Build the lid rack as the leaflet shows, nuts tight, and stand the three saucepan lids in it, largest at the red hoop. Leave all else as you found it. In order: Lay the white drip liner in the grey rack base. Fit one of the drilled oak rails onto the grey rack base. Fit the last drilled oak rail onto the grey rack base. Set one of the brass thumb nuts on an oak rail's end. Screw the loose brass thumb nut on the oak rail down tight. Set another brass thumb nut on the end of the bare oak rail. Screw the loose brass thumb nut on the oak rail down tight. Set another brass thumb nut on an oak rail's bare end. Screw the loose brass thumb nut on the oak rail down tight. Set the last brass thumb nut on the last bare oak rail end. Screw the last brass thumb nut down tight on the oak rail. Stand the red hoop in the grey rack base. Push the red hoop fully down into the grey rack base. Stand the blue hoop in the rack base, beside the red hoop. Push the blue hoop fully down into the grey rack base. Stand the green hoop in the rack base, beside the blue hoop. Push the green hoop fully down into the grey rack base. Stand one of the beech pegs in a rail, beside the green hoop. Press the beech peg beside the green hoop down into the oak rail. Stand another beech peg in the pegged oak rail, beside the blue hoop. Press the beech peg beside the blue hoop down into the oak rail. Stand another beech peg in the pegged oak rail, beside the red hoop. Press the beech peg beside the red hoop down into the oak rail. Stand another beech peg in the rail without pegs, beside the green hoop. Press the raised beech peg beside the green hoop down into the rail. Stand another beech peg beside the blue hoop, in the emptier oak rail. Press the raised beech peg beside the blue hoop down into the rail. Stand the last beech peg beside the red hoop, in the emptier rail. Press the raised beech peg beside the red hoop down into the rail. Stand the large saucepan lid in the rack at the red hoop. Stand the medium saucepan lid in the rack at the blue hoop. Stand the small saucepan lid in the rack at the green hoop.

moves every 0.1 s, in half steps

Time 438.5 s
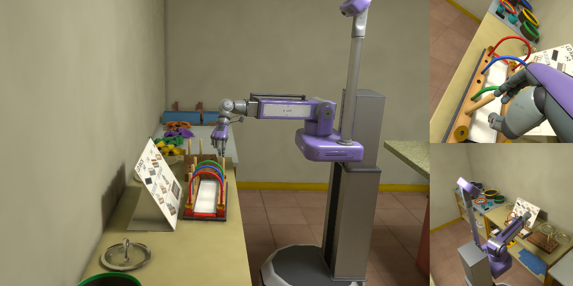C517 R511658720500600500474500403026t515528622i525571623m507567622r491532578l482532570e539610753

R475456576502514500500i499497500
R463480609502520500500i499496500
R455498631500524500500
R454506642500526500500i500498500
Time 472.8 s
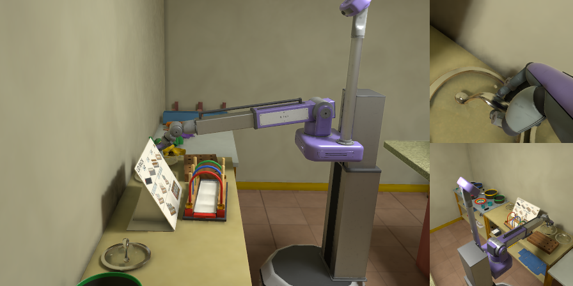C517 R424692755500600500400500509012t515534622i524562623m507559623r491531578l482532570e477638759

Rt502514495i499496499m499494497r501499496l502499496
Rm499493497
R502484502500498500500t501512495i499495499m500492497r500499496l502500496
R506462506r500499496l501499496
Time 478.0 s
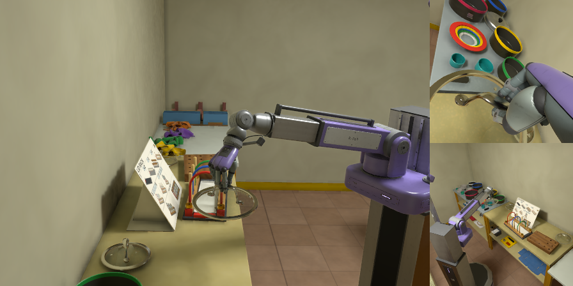C517 R510636556500600500444501417003t514539620i523559622m507556622r492528565l483530556e546590589

hold
hold
hold
hold
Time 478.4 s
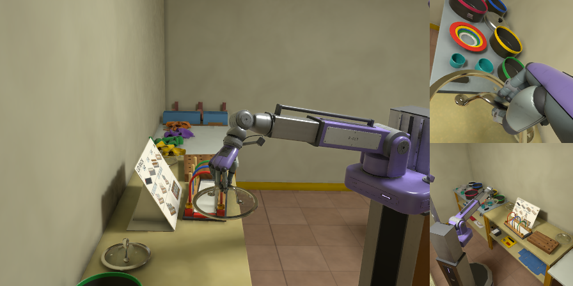C517 R510636555500600500444501417003t514539620i523559622m507555622r492528565l483530556e546590589

R506520511500496500500
R510550520500492500500
R516584532500488500500t502511497
R520602538500484500500
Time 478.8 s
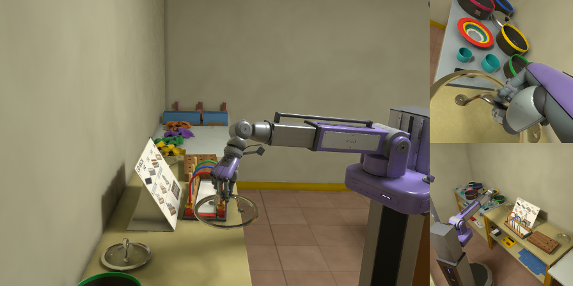C517 R512648559500600500449501414003t514539621i523559622m507555622r492528565l483530556e546598592

R522614543500482500500
R522618543499482502500
R522618543499482502500
R523614541500484500500
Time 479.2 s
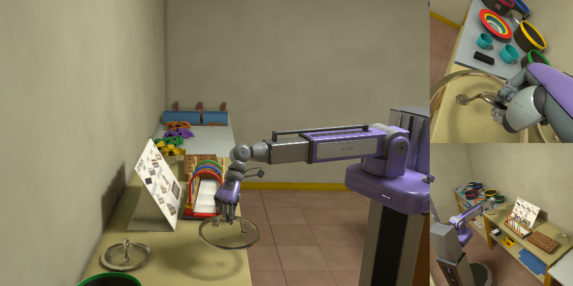C517 R516673568500600500460500408003t514539621i523559622m507555622r492528565l483530556e548619601

R519596535500486500500
R513574524500490500500
R508554515
R505538509
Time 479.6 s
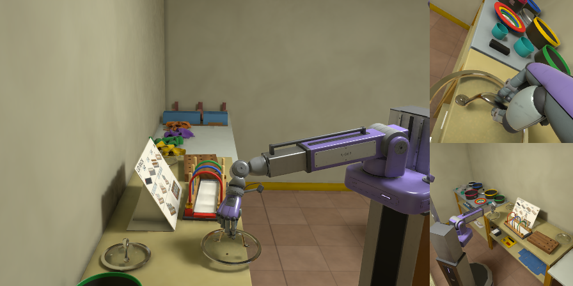C517 R518688572500600500465500406003t514539621i523559622m507555622r492528565l483530556e548633605

R505530504
R502528501
R502516501t502510496i500495499m499496499
R502504501
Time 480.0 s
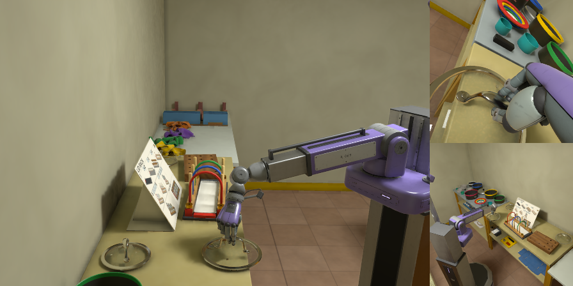C517 R518693572500600500465500406003t515539621i523559622m506554622r492528565l483530556e548638606

R501496503502498501500
Rt501508497i499496499m500498499
Rt501505498i499497499m501500500
R502498501t500503499i500499500m500501500r500500499
Rt500501500i501500500m499500500r500500499
Rt500501500m499500500r499500500
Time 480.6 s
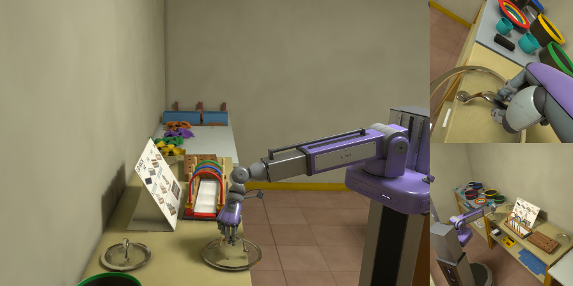C517 R518693572500600500466500406005t515538622i524560622m506555622r492528565l483530556e548638605

Rt500500499i500501500r499500500
Rt500500499m500501500r500500499
Rt500499500i499502501m500502500r500500499
Rt500495500i499505500m500506500r501500500l500500501
Rt500490500i500508500m501510500r500500503l499500505
Rt500488500i500510500m501513500r499502506l500499507
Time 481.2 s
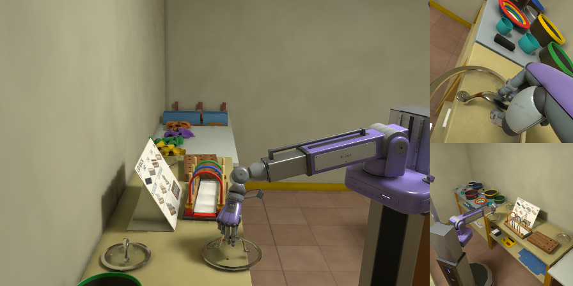C517 R518693572500600500466500406016t515533621i523566623m506561622r493528566l483530558e548638605

Rt500489501i500509500m501512501r499502507l500501509
Ri500505499r499501505l500501505
Rr500501503l500501503
Ri500500499r500501503l500501502
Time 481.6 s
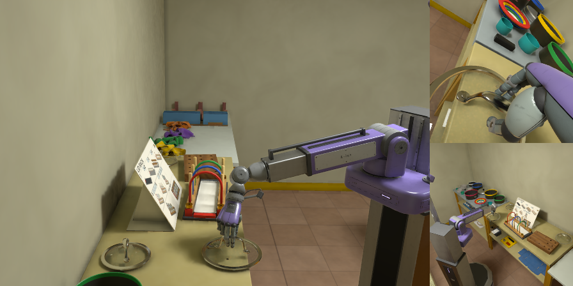C517 R518693572500600501466500406036t515522622i524574623m507573623r492530574l482531565e548638605

Rr500501503l500501502
Rr500501503l500501502
Rl500501504
R501486503
R501462503
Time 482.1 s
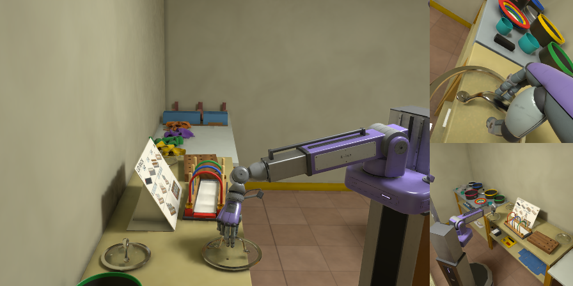C517 R518693572500600501466500406037t515522622i524574623m507573623r492531577l482532569e548638605

R503446504497510501500
R505446503496532505500
R507460503491552509500
R508476502490566511500
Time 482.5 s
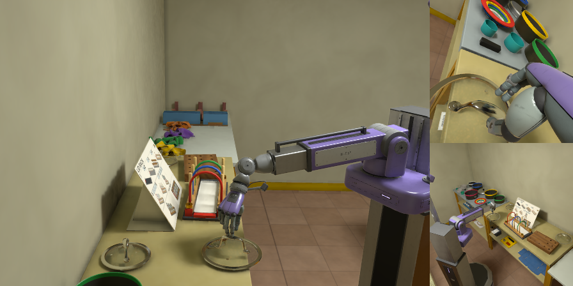C517 R519683572497600498449497414037t515522622i524574623m507573623r492532578l482532570e555630606

R509486500490574511500
R510490498492576512500
R512492499493576514500
R512494499492576518500
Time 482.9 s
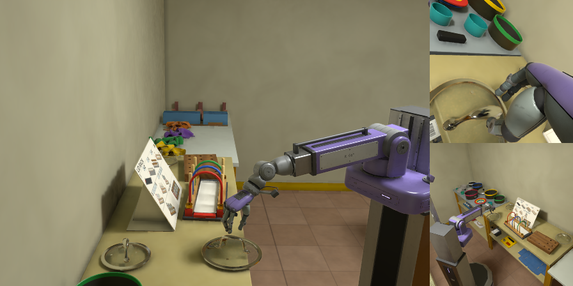C517 R520681572488599496414488450037t515522622i524574623m507573623r492532578l482532570e572631600

R515494496492574523500
R519496493494570526500
R525500490499568530500
R530504488500566538500
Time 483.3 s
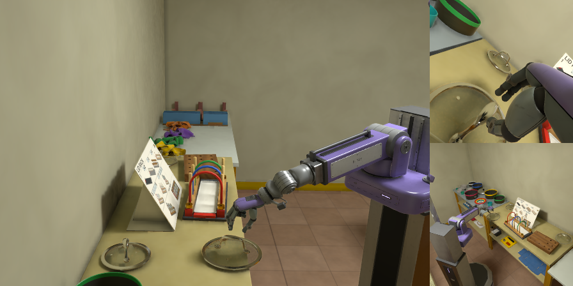C517 R523680571471596502404471496037t515522622i524574623m507573623r492532578l482532570e586635588

R543512485503560546500
R561526478507550552500
R580542471510534553500
R593556466514516551500
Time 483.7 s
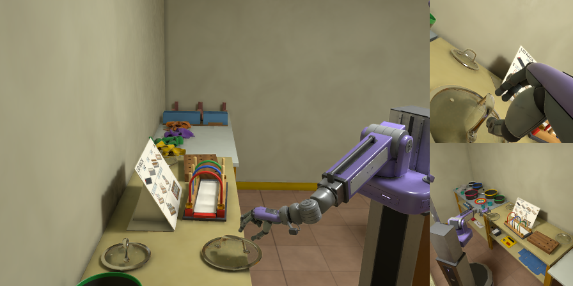C517 R534684567445581518423442525037t515522622i524574623m507573623r492532578l482532570e601651571

R594566469516504547500
R585578474516500545500
R557580482514500540500
R515576496512500532500
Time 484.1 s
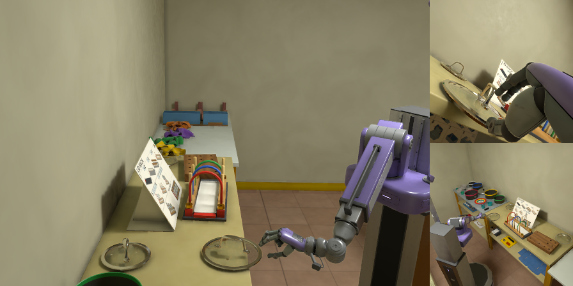C517 R549697562423558526445419519037t515522622i524574623m507573623r492532578l482532570e616677564

R478560510509502519500
R457536517505502509500
R451512519
R456500519
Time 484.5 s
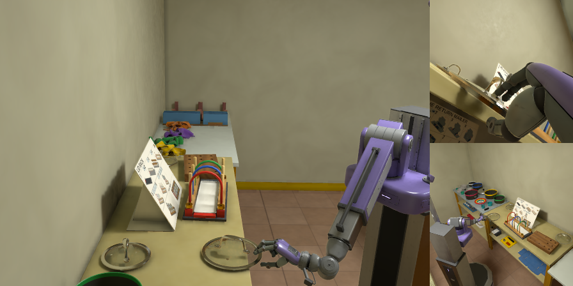C517 R542705564418550529453413516037t515522622i524574623m507573623r492532578l482532570e610689564

R465498514
hold
hold
R501498503
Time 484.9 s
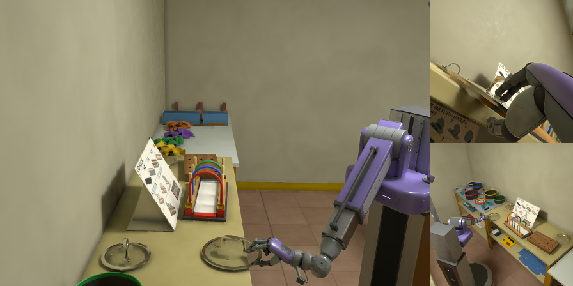C517 R538705566418550529453413516037t515522622i524574623m507573623r492532578l482532570e606689565

hold
hold
hold
R499500502
R497500501
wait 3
Rt500505500i500498500m500496500
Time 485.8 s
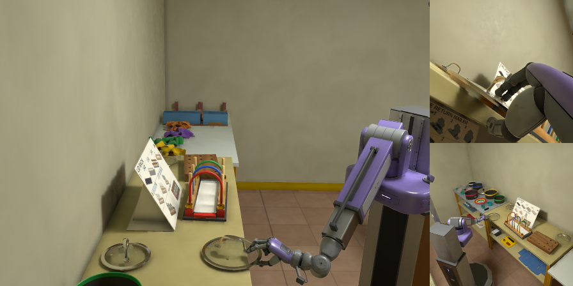C517 R537705566418550529453413516036t515522622i524574623m507573623r492532578l482532570e606689565

Rt500506500i500496500m500494500
Rt500506500i500496500m500494500
Rt500506500i500496500m500494500
Rt500505499i500496500m500499499
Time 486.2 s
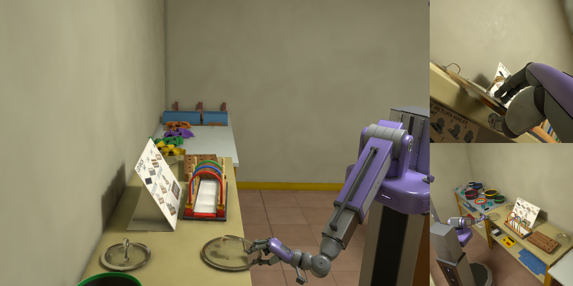C517 R537705566418550529453413516024t515529622i523569623m507568624r492532578l482532570e606689565

Rt500505499i500496500m500500499
Rt500505499i500496500
Rt500504500i500501500
Ri500501500
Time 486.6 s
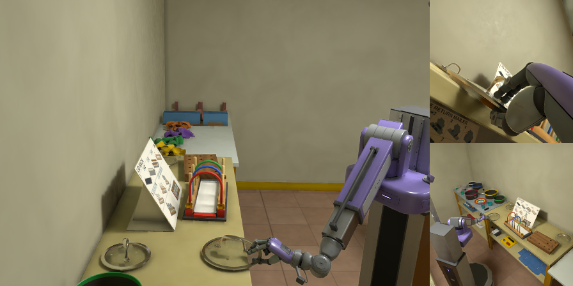C517 R537705566418550529453413516018t515535622i524568623m507568623r492532578l482532570e606689565

Rt500503500
Rt500503500
Rt500503500
Rt500503500
Rt500503500
Rt501505498i500494499m499496499
Rt502514493i499489498m499491497r500499496l501499497
Rt503522488i498485496m499487495
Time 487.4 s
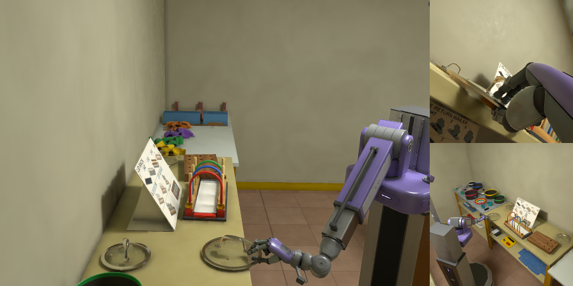C517 R537705566418550529453413516010t516541620i524566623m506566622r492531576l482532568e606689565

Rt502520490r500499496l502499496
R499492502t502517492r500499496l502500496
R498474504497500496500t502516493r500499496l502500496
R494456504r500499496l501499496
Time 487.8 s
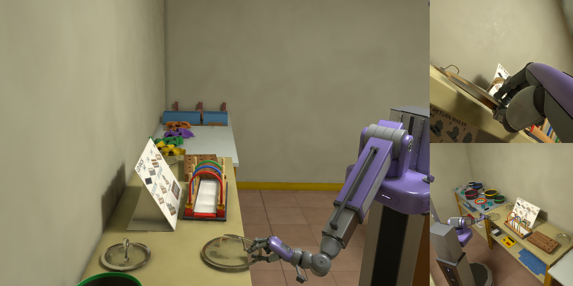C517 R537702566418549529453413516006t516543619i523564622m506563621r492530572l484531563e606688566

R491442505498500495500m500492497r500499496l500499496
R486436507497500492500
R480422510495500487500t502517491i499492498r500499496l500500497
R469414514493500481500r500499496
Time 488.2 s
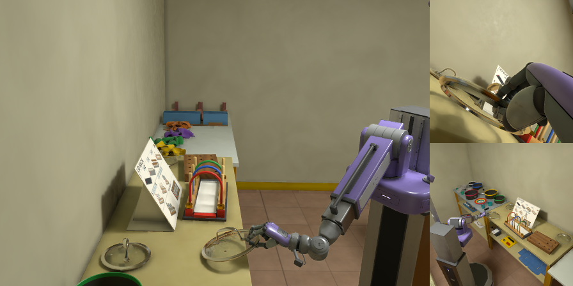C517 R534689567422556528447417518002t516544619i523561622m506561620r492529568l483530559e605674567

R456406519489500471500t501517492m500496499r500499496l501501498
R443408522486500463500t501516492i499492498m500495499r500500496
R433414526485500457500l500501499
R427426528484500455500i499490498m500493498
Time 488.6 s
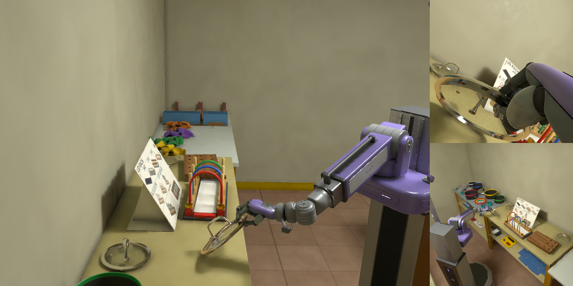C517 R523673571439576522428435525001t515545619i523561622m506561621r492529565l483531557e595649571

R422434530483500452500r499500497
R418442528481498451500i499490497
R413450530482498449500t501516492i499490497m499493497
R412456532483500450500
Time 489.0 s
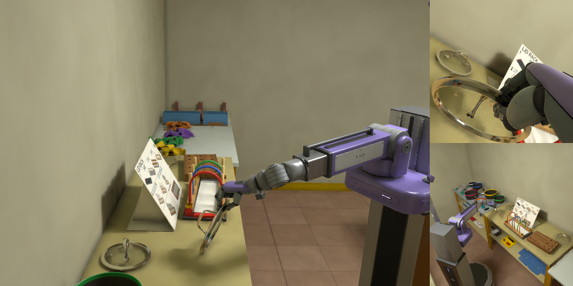C517 R507663576469595511411467531000t515545619i523560622m506560621r492528564l483531556e574626578

R415456531483500450500
R431444530485502457500
R459424532487506467500
R481412544492516479500
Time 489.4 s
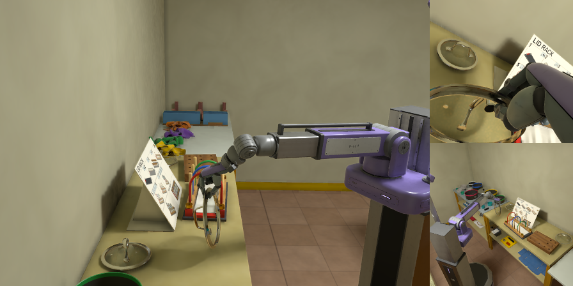C517 R496652582496600502407496536000t513545619i523558622m506561621r492528564l483531556e550607584

R495416566498530490500
R499424583503540499500
R501428593505544504500
R500428595506546505500t504517492m500492497
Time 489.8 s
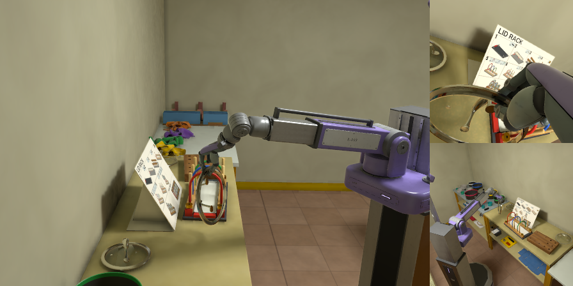C517 R495637598498600503419497559000t513545619i523558622m506560621r492528564l483531556e545593591

R499430597506546505500
R498430594507546503500
R498428594507546503500i498491498m499491496
R498428594507546503500
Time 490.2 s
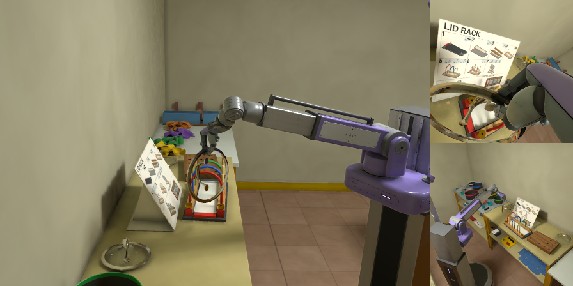C517 R495624617498600507442493581000t514545620i523558622m506560621r492528564l483531556e540583599

R497428596506546505500
R499430597506546505500t504519491i498490497m500491496
R499430597509546504500
R498432594509546504500t505521490i499491497
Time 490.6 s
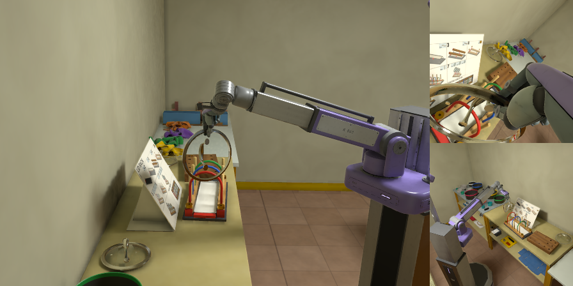C517 R494610636498599512470488594000t513544621i522557622m506559621r492528564l483531556e532572608

R499434588507544503500
R499444583507542503500
R498464576505538503500
R498486561505530503500
